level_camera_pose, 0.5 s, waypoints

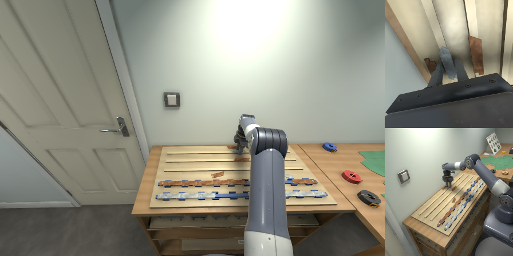R 295 640 629, 0 100 0, 1 0 -100, 31. Base. Camera 674, 0 59 81, 100 0 0
R574660407500600500501500400031 B500500500

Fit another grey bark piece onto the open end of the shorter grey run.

R574660407500600500501500400016
